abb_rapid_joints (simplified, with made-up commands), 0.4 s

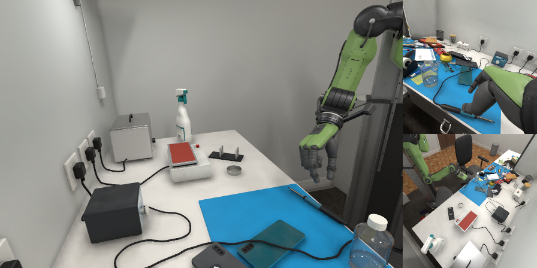R joints 2 13 119 -77 47, 511 -226 101, 26 23 -94, 80 -59 8, 17, tips 15 24 124, 15 69 125, 6 44 74, -10 40 66. Torso joints 702. Camera 1092 -201 411, -78 -53 -33, -55 84 -6
MoveAbsJ [1.6,13.2,119.1,-76.8,47.4], v10, fine, tool0;
g_MoveTo 16.8;
Set_thumb [15.2,24.3,124.4];
Set_index [15.0,68.8,125.3];
Set_middle [6.1,43.5,74.2];
Set_ring [-10.2,40.3,66.0];
Set_torso [702.0];

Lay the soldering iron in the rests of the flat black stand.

MoveAbsJ [2.0,13.3,119.6,-77.6,47.4], v150, fine, tool0;
g_MoveTo 17.2;
Set_thumb [15.4,24.0,124.5];
Set_index [14.8,69.2,125.4];
Set_middle [6.0,43.5,74.2];
Set_ring [-10.2,40.2,66.1];
Set_torso [659.9];
